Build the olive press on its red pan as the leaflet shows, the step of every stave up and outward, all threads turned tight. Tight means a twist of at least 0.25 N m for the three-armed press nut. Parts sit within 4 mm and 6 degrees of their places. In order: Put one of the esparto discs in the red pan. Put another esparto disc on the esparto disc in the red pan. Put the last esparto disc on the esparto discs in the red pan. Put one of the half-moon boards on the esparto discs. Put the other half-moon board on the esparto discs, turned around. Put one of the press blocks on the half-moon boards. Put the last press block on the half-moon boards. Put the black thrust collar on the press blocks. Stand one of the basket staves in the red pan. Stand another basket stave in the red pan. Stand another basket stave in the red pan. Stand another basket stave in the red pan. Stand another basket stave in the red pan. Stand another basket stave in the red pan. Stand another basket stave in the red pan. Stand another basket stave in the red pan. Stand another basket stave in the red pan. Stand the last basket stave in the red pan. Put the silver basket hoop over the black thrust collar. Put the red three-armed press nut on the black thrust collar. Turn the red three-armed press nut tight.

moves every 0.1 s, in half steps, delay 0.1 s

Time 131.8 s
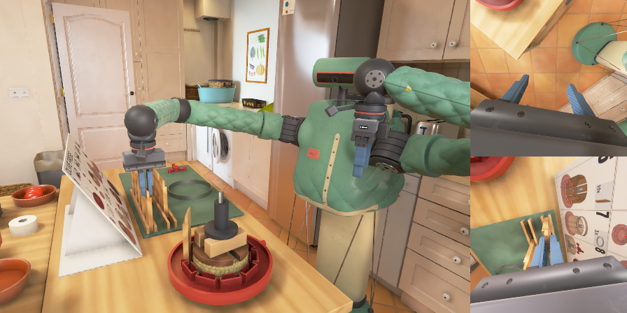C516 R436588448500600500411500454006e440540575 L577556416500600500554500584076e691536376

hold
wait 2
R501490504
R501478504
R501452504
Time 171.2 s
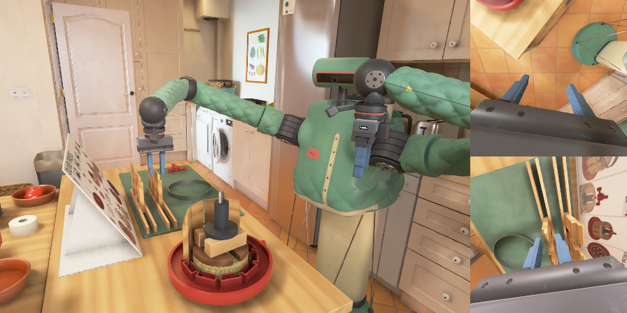C516 R435587484500600500411500454026e445519610 L577556416500600500554500584076e691537376

hold
hold
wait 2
R500498502498502500474
hold
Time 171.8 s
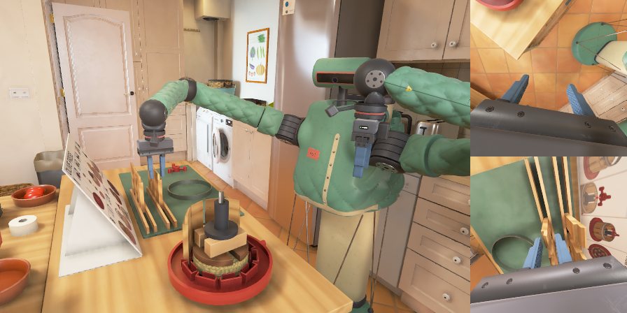C516 R435588484500600500411500454026e445520611 L577556416500600500554500584076e691537376

R501498504500500500500
hold
hold
hold
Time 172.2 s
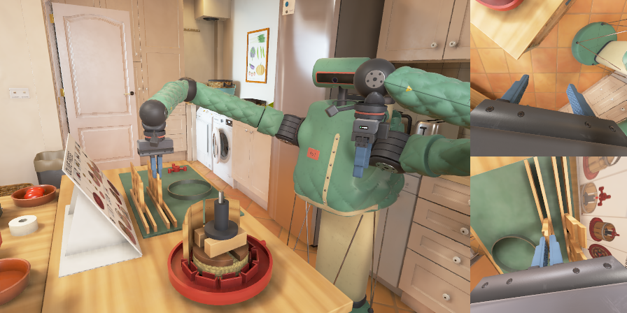C516 R435588484500600500411500455006e445520611 L577556416500600500554500584076e691537376

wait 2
R500490502
R500476502
R501452504
R501428504
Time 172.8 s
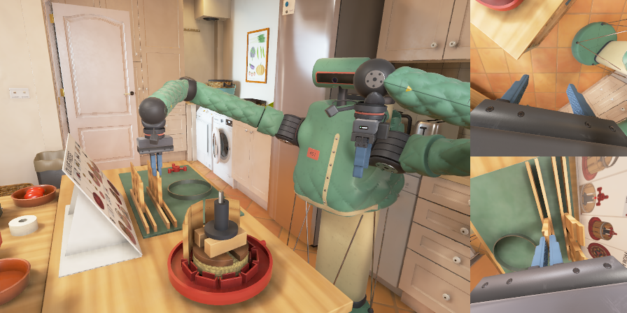C516 R435583484500600500411500455006e445518611 L577556416500600500554500584076e691537376

R502404501e511464487
R509392496e515456478
R522398480500498502500e514460464
R537416465e512464448
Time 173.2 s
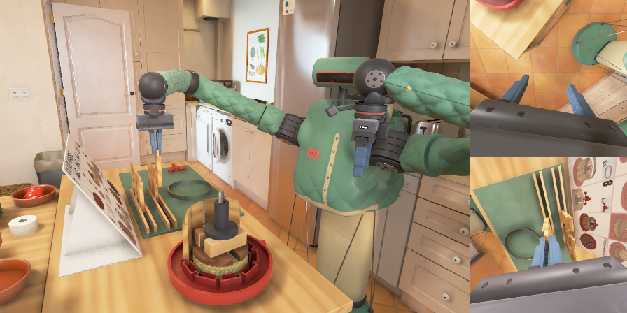C516 R437561482499600499411499454006e449509609 L578556416500600500554500584076e691537376

R557440445502498501500e512464429
R572454431502496501500e513466415
R582464423502496501500e515468406
R582468423502496500500e519472405
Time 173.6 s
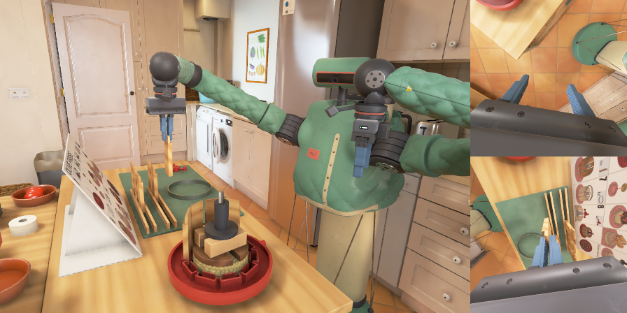C516 R452550467498600502412499452006e453500593 L577556416500600500554500584076e691537376

R584468422500496500500e522474402
R584468422500496502500e527474399
R586466420502494501500e532476394
R585468418502494501500e536480393
